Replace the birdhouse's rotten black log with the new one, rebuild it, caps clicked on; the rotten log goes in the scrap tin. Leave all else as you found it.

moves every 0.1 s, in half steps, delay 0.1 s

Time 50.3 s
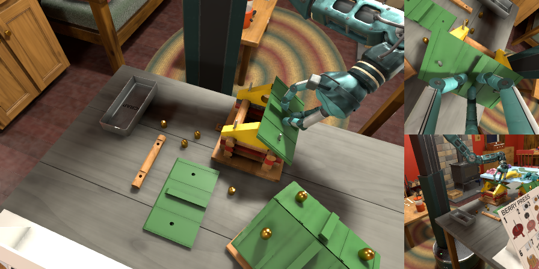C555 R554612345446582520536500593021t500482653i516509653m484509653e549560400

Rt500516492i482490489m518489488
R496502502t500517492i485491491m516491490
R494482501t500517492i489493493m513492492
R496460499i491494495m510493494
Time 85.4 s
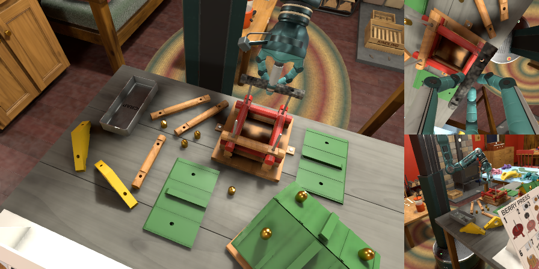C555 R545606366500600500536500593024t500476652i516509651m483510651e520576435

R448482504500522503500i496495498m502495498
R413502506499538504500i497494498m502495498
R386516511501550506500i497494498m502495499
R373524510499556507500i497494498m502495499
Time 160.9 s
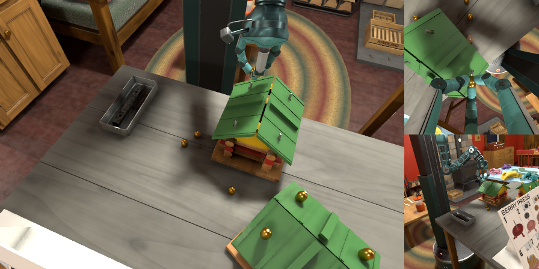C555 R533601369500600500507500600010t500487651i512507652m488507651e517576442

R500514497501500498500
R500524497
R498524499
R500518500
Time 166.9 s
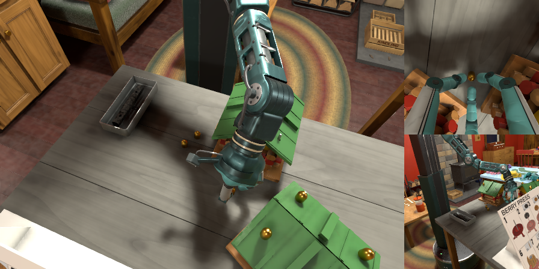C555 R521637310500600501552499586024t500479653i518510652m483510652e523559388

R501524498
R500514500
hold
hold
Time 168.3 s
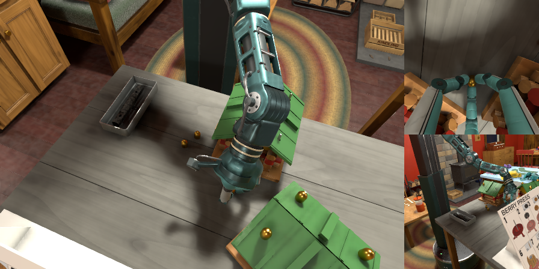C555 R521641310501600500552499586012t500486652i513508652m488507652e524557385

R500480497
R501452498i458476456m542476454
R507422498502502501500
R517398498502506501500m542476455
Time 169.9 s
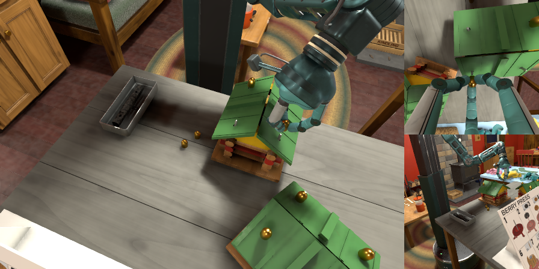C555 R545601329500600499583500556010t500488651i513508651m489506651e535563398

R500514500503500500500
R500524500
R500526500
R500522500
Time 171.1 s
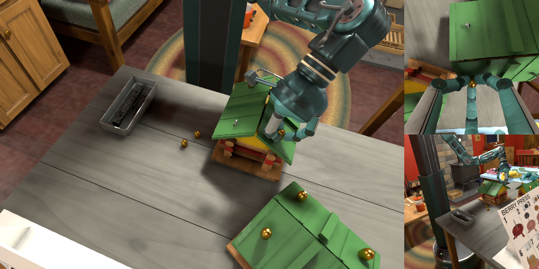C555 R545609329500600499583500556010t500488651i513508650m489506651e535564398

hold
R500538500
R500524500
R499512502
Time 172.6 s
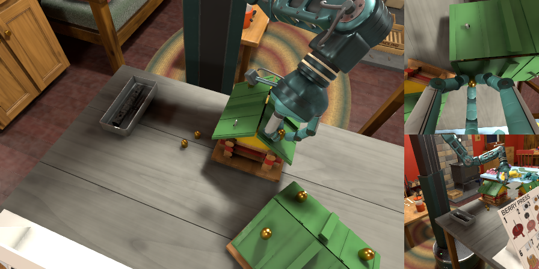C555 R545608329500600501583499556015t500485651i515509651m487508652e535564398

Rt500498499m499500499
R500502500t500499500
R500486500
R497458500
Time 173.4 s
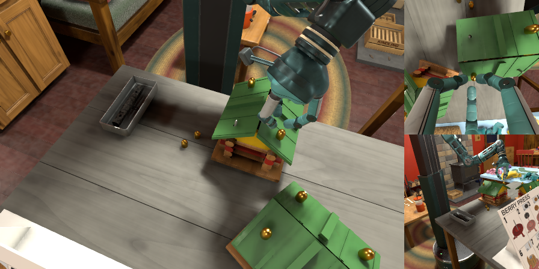C555 R539596330502600500585499553019t500483651i516509651m485509651e533563397

R383538524501516496500t500498501i502501501m498501501
R383560524501516498500
R392572526499514502500t500499500
R398578528499514504500
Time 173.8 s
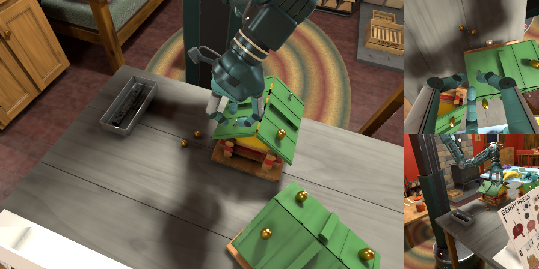C555 R516604335504600500590496544024t500480652i518510652m482510652e523568403

R402584529499514504500
R408590528501514506500
R426586525501512506500
R449572518
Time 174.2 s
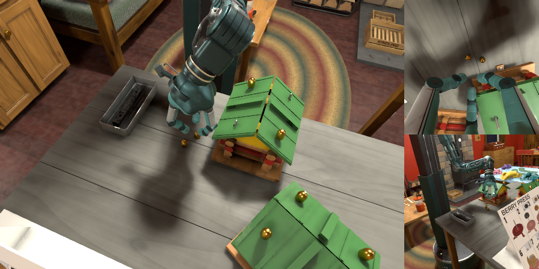C555 R496622342502600501594498534024t500480652i518510652m482510652e516572412

R474550510499504504500
R492524504
R500508500499500502500
hold
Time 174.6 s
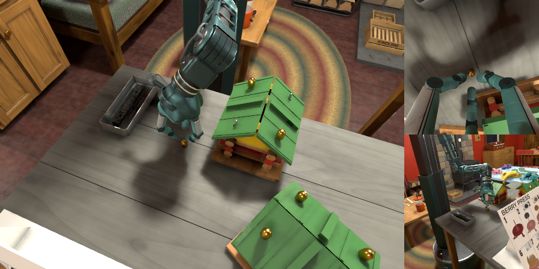C555 R491630344500600500595500532024t500480652i518510652m482510652e515572415

hold
R501520498
R504538498
R504546498
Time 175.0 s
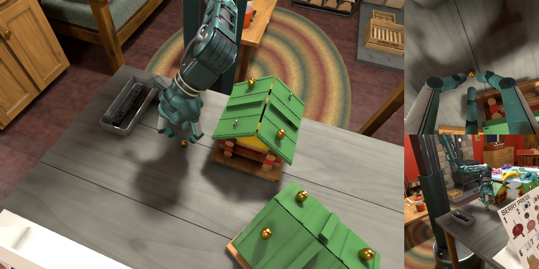C555 R491632344500600500595500532024t500480652i518510652m482510652e515572415

R501542498
R500534500
R500524500
R500512500
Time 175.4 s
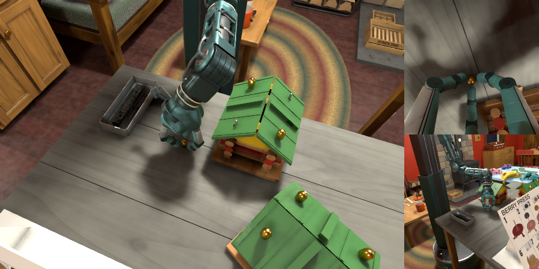C555 R491639343500600500595500532024t500480652i518510652m482510652e515572414

R500506500
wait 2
Rt500505500i496498500m504498500
hold
Rt500505500i496498500m504497500
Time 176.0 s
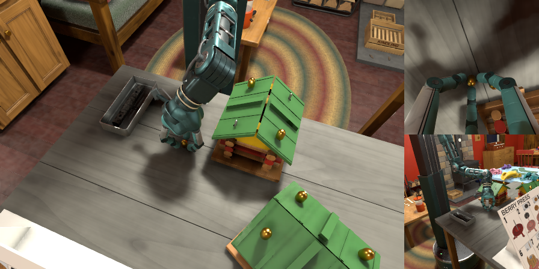C555 R491641343500600500595500532023t500480652i518510652m483510652e515572414

Rt500505500i496498500m505497500
Rt500501500i498499500
Rt500507496i490494495m510494495
Rt500523486i472484479m528484479
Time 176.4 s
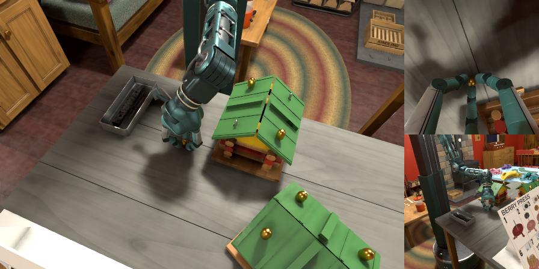C555 R491641343500600500595500532015t500485653i515508653m487508653e515572414

Rt500535474i459476460m540477459
R500486500t500537470i457475453m542476452
R500458500498502499500t500536471i457475454m542476454
R504426501492510501500t500535472m541476455
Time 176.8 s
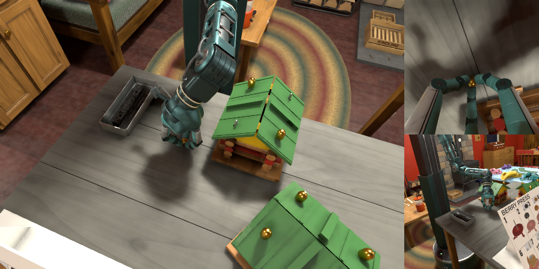C555 R491638343500600500595500532010t500487651i513508651m489506651e515572414

R515400504481524505500t500535473
R525390507466542504500
R532402511453556501500
R537420512445564494500
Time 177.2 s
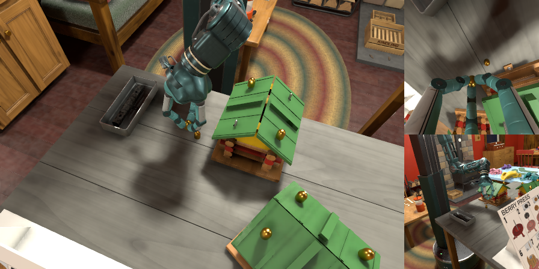C555 R494620344497599486599506516010t500488651i513508651m489506651e517574420

R538438513442568486500
R541452513440566475500
R541462513444562465500
R542468511447560454500
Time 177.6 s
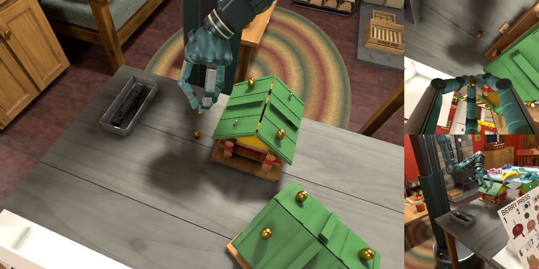C555 R502605345489586450595494468010t500488651i513508651m489506651e519575431

R544474512449558446500
R545480511455554438500
R547482512461550430500
R548486513470548422500
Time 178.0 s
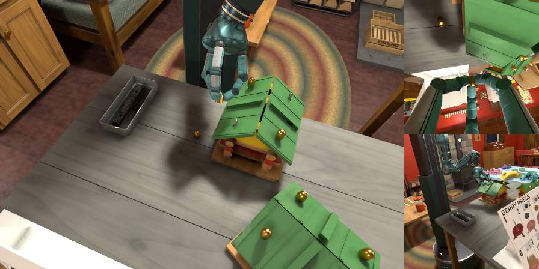C555 R513598347491564424558441444010t500488651i513507651m489506651e517576441

R550490512481546415500
R551492510492544411500
R552494512505544411500
R552496512515544415500
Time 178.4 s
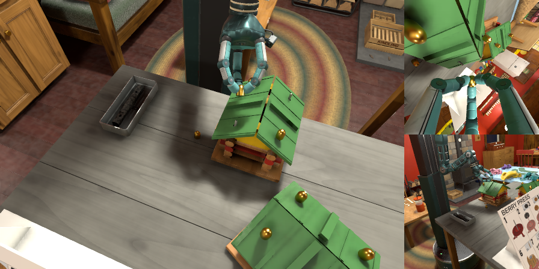C555 R522595349498556417502417444010t500488651i513507651m489506651e517575447

R551498510527546419500
R551500510538548425500
R549502509545550431500
R549506509552554442500
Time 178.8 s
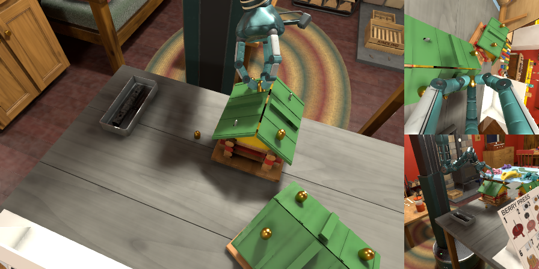C555 R535595352508570429434451444010t500488651i513507651m489506651e518575444

R549508509556558453500
R551510510559560463500
R550510512561562472500
R548512513559566484500
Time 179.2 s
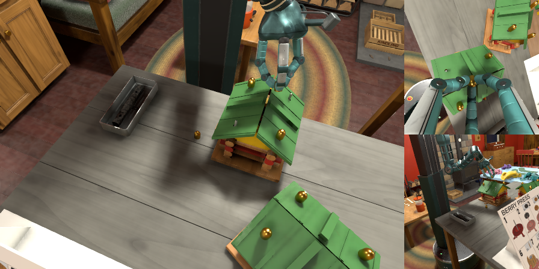C555 R544596355510588453407491464010t500488651i513507651m489506651e518576434

R548516513559568494500
R543518514551562500500
R532516511539548506500
R519514508523530506500
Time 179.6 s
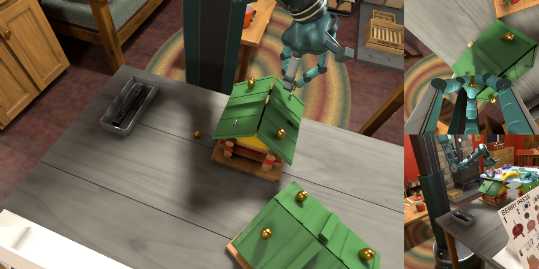C555 R555600358502600493401503515010t500488651i513507651m489506651e521574423

R509508505
hold
hold
R499502502500500500500
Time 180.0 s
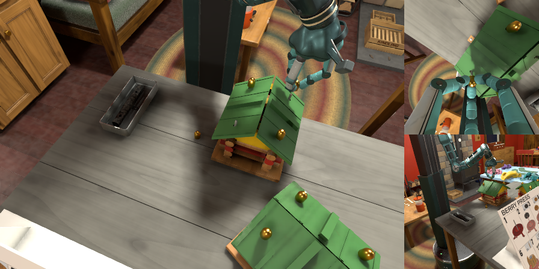C555 R557601359500600500403500524010t500488651i513507651m489506651e523574420

R500502500i457475453m542477455
Rt501534474m542477456
R500508500m542477456
R500518503m542478455
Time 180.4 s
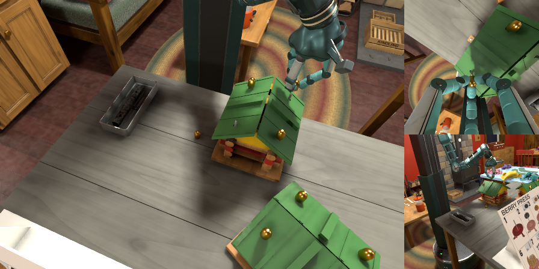C555 R557601359500600500403500524010t500487651i513507651m489506651e523574420

R500524503t501535474m542478455
R500522503t501535474m542478455
R500518500t501534474m542478456
R500516500t501534474m542478456
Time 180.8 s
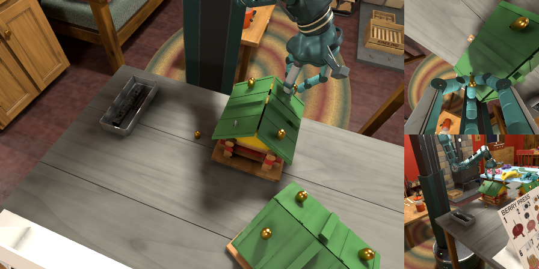C555 R557605360500600500403500524010t500487651i513507651m489506651e523574422

R500518500t501534474m542478455
R500520500t501534474m542478455
R500524500t501534474m542478455
R500528500t501534474m542478456
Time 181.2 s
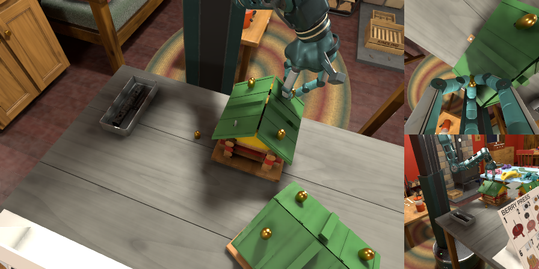C555 R557608360500600500403500524010t500488651i513507651m489506651e522574423

R500534500502500501500t501534474i458475454m542478456
R500540500t500535472i458476456
R501540498
hold
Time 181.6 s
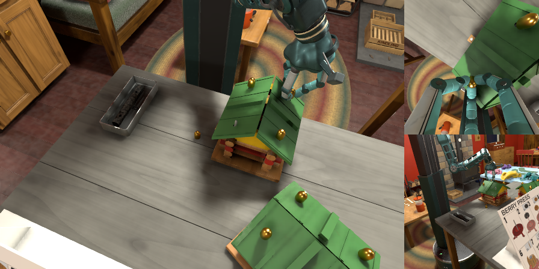C555 R557609360500600499403501524010t500488650i513507650m489506650e522574424

R498530499
R498516499
R500506500
R500502500
R500500500
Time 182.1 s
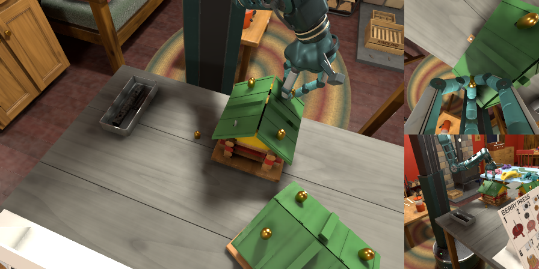C555 R557609360500600500403500524010t500488650i513507650m489506650e522574424

hold
hold
hold
Rt500528481i465480470m534480469
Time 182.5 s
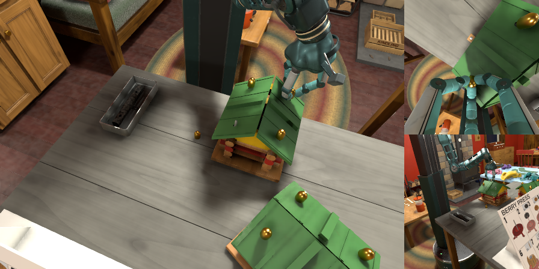C555 R557609360499600500403499524010t500487650i513507651m489506651e522574423

Rt500510495i486492492m514492492
Rt500499500i500500501m500500501
Rt500499500i501500500m499500500
Rt500499499i501500499m499501499
Rt500499499
Ri500500499
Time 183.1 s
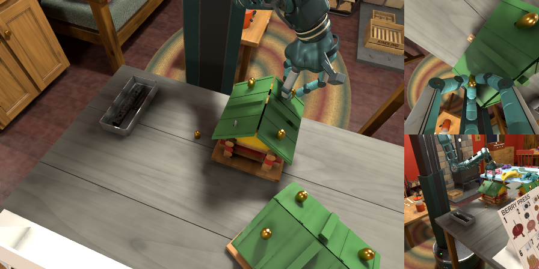C555 R557608360499600500403499524016t500484651i515509651m486508651e522574423

hold
R498498499
R496476499498498499500
R490450497494494498500
R462440493482480493500t500500501i500500501m498501501
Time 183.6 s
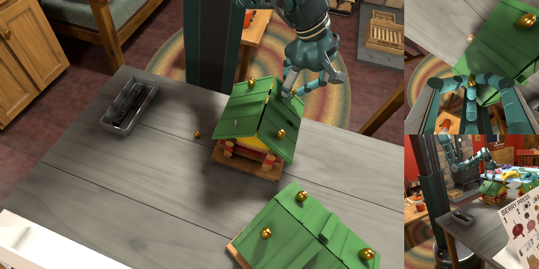C555 R557606360500600500403500523017t500484650i515509651m486508651e522574423

R435446488466464491500t500498501i501501501m497502501
R418466487453454495500t500497501i502501501m496502501
R418484487445448502500t500497501i502501501m497502501
R425500488443448513500t500497501
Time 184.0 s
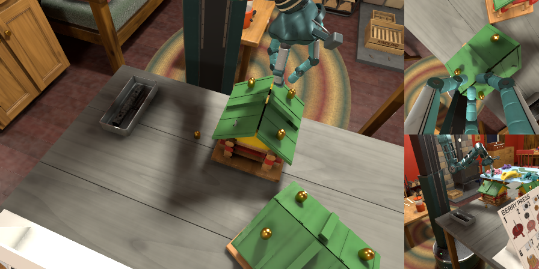C555 R545595357507597478400507500020t500482651i516509652m484509652e519575427

R432510489444452522500t500498501
R438518488446454531500
R440520488449456538500
R442522489451456548500
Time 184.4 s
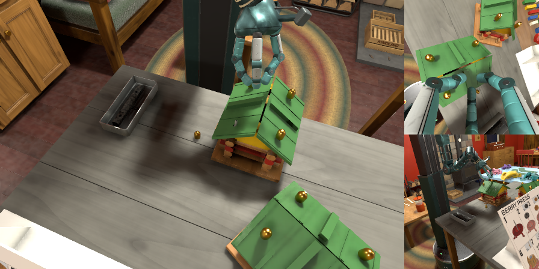C555 R530596354508583444407486466024t500480652i517510652m482510652e518576439

R444526490453458558500
R444530490459458570500
R444534490467458579500
R448536491483456584500
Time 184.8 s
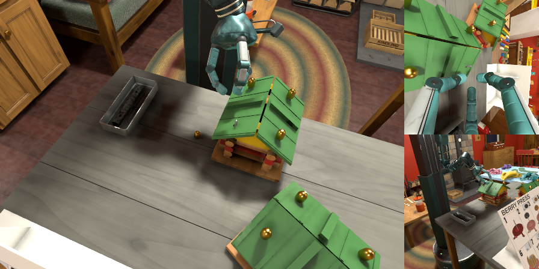C555 R517600352500562422436440452024t500479652i517510652m482510652e520575450

R452540489496456587500
R458538489512456584500
R462538490525456580500
R469536490539452570500
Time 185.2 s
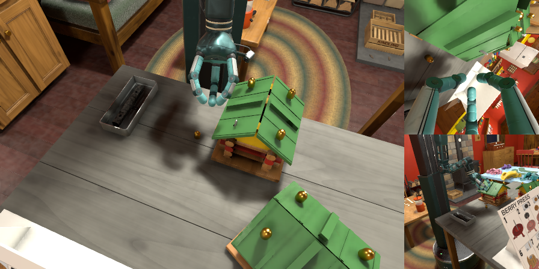C555 R507608350491556418499418443024t500479652i517510652m482510652e519575452

R475536493549450560500
R481534495555448550500
R485534493560446541500
R489536494563442530500
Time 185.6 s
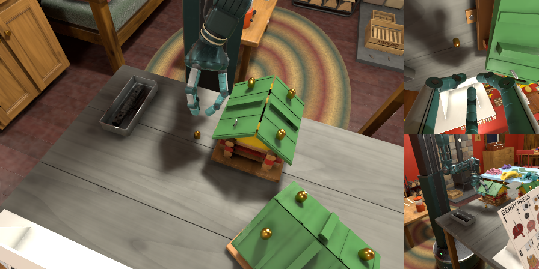C555 R501615350489577437554451431024t500479652i517510652m482510652e518576439

R491536495565440522500
R494538498564440513500
R500540497560440505500
R501540498548452501500
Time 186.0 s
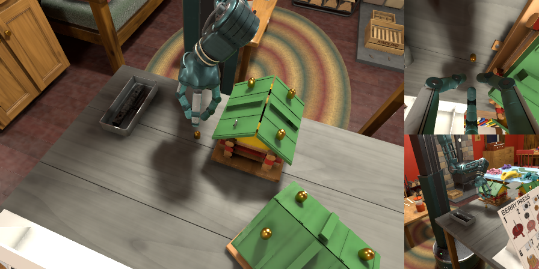C555 R499623350495596474585491449024t500479652i517510652m482510652e518574422

R503536500535466498500
R502522501517482498500
hold
R500504503500500500500
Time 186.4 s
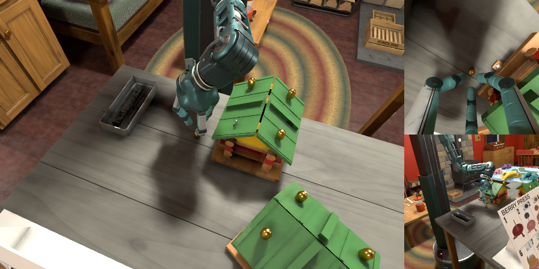C555 R500630350500600500596500472024t500479652i517510652m482510652e517571411

hold
hold
R501520498
R501540498498500499500
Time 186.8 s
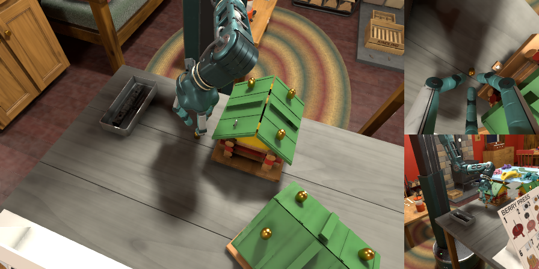C555 R500630351500600500596500472024t500479652i517510652m482510652e517571412

R501548498
R500542500
R500532500
R500524500
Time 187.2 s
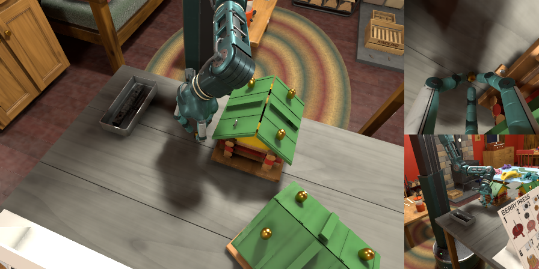C555 R500638351500600500596500472024t500479652i517510652m482510652e517571411

R500514500
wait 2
Rt500502500i498499500m502499500
Rt500504500i496498500m504498500
Rt500504500
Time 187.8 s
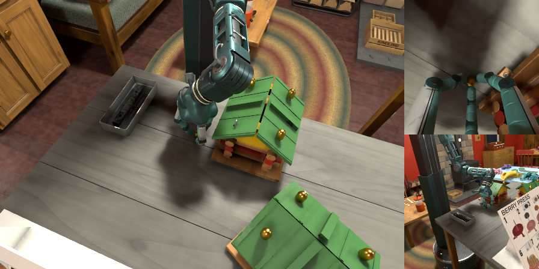C555 R500641351500600500596499472024t500480652i517510652m483510652e517571411

Rt500504500i496498500m504498500
Rt500504500i496498500m504498500
Rt500499500i499500500m504498500
Rt500507497i490494495m509495495
Rt500523486i471484478m527484479
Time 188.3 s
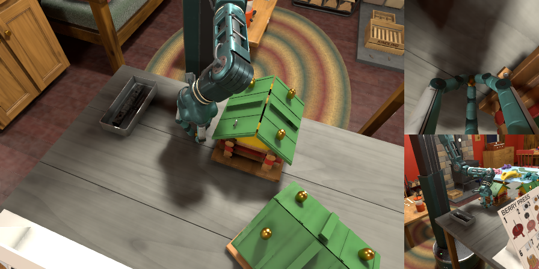C555 R500641351500600500596500472015t500484653i514508653m487508653e517571411

Rt500535475i460477460m539478461
Rt500529481i465480470m533481471
R500500497t500527482i467481472m531482473
R495490493500506500500
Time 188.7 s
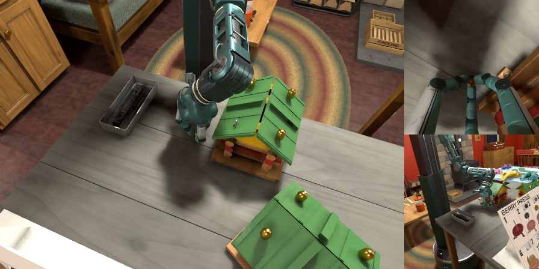C555 R500641351500600500596500472011t500485651i512507651m489506651e517571411

R487480484499516502500
R469480465494538501500
R453484447492560501500
R445484435489578501500
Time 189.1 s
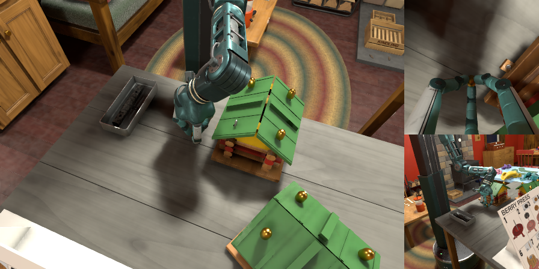C555 R497637347500600498592499460011t500485651i512507651m489506651e516569406

R448484434487588500500t500531479i464479467m535480468
R455484441487592497500t500534475i461477461m538478462
R465482448487592494500t500537472i458475455m541476456
R472482455487592494500i458475455
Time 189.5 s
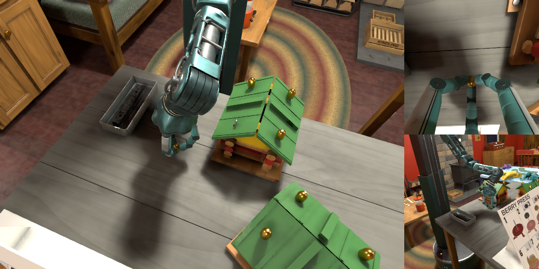C555 R486634334496599490552493415011t500486651i512507651m489506651e508558387

R479480460486594491500i458475455
R485480465488594490500i459475455
R491480470487592487500
R499478476490592484500
